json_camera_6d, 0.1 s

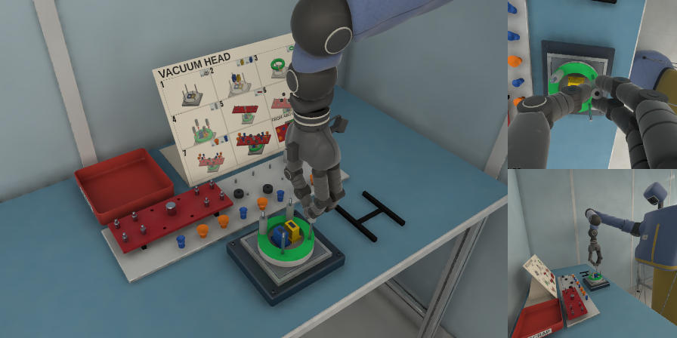R 108 64 860, 7 79 60, 59 45 -67, 0, tips 0 -12 177, 15 13 178, -15 9 177. Base. Camera 755, 0 -78 -63
{"arm": {"position": [0.108, 0.064, 0.860], "rotation": [0.803, -0.404, 0.437, 0.591, 0.454, -0.666], "gripper": 0.000, "thumb": [0.000, -0.012, 0.177], "index": [0.015, 0.013, 0.178], "middle": [-0.015, 0.009, 0.177]}, "base": [0.000, 0.000, 0.000]}

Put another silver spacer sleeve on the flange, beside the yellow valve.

{"arm": {"position": [0.108, 0.068, 0.862], "rotation": [0.803, -0.405, 0.437, 0.591, 0.454, -0.666], "gripper": 0.000, "thumb": [0.000, -0.007, 0.175], "index": [0.015, 0.007, 0.176], "middle": [-0.015, 0.007, 0.176]}, "base": [0.000, 0.000, 0.000]}
